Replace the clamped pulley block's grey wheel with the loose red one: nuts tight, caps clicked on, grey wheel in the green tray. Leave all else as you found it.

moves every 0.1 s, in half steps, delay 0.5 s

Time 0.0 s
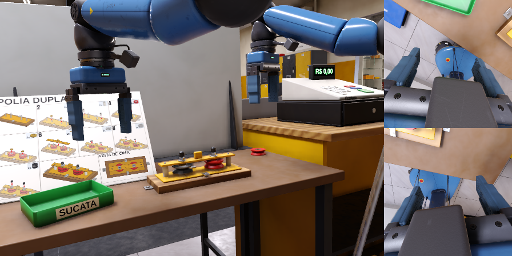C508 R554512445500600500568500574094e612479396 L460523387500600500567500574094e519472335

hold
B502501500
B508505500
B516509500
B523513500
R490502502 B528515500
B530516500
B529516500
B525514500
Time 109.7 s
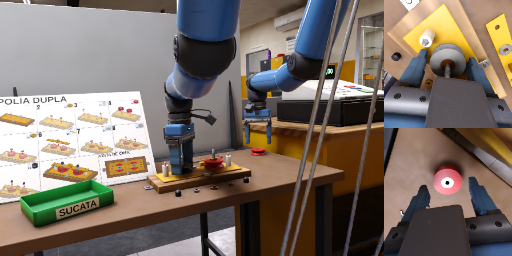C508 R566555521500600500593500464070e583486443 L495557442500600499536501593070e511486364

L500500500500500500490
L500500500500500500490
L500500500500500500490
hold
hold
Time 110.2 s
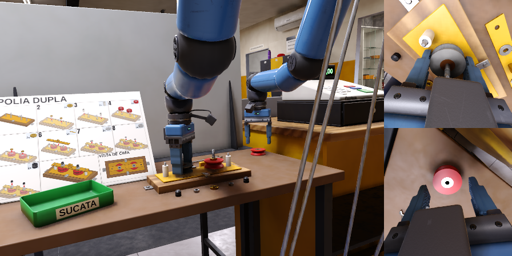C508 R566555521500600500593500464070e583486443 L495557442500600499536500593056e511486365

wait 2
L500486500
L500472500
L501458499
L501448499
L501446499
L497452497500500500500
L477466487
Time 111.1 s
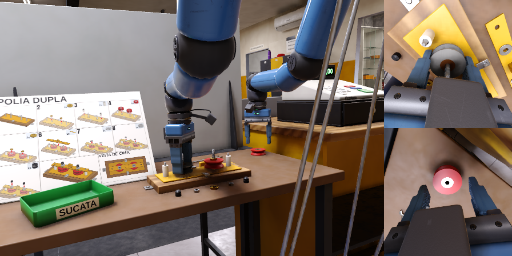C508 R566555521500600500593500464070e583486443 L495556442500600499536500593056e511486364

L456480474
L436496461
L420508452
L414516449
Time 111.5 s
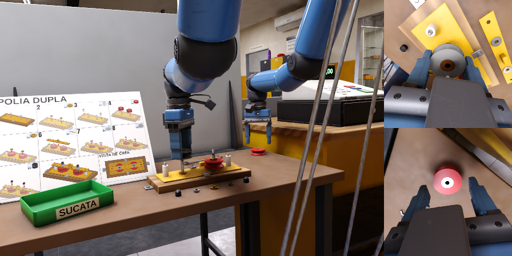C508 R566555521500600500593500464070e583486443 L495545442500600500536500593056e511486363

L414518449
L415520451
L415520451
L417520449
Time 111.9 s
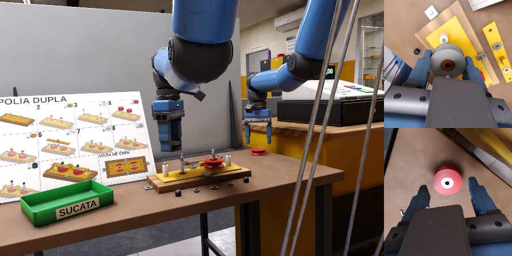C508 R566555521500600500593500464070e583486443 L486541436500600500536500593056e508488360

L417522449
L414520449
L415518451
L424516456
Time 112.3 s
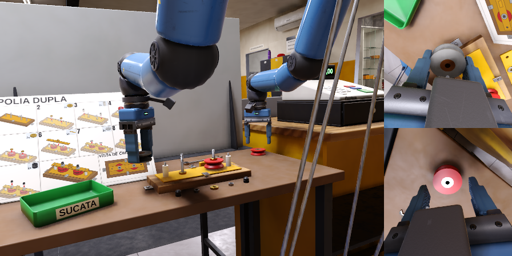C508 R566555521500600500593500464070e583486443 L467545425501600500536500593056e502490354

L434512460
L450508469
L463504478
L481500488
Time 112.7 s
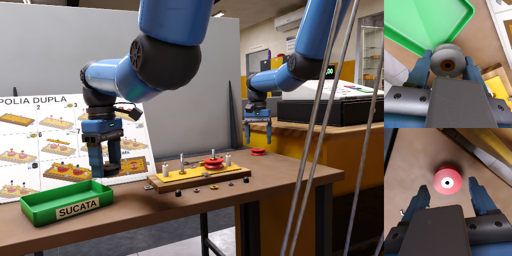C508 R566555521500600500593500464070e583486443 L448550414501600500536500593056e496490350

hold
hold
hold
hold
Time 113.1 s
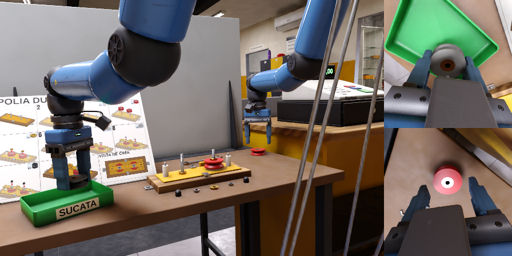C508 R566555521500600500593500464070e583486443 L433553405500600500536500593056e489488349

hold
hold
hold
L500516500
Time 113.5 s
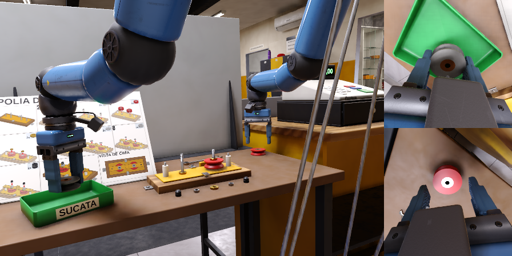C508 R566555521500600500593500464070e583486443 L430553404500600500536500593056e488488348

L499534499
L499542499
L497540497
L499528499
L500514500500500500514
L500506500
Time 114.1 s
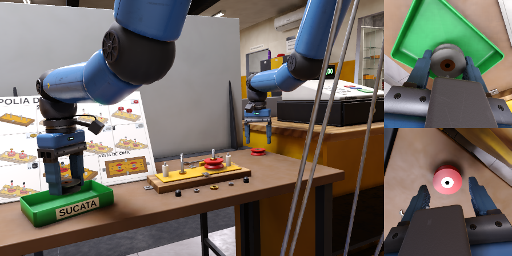C508 R566555521500600500593500464070e583486443 L431556404500600500536500593056e488487349

hold
hold
hold
hold
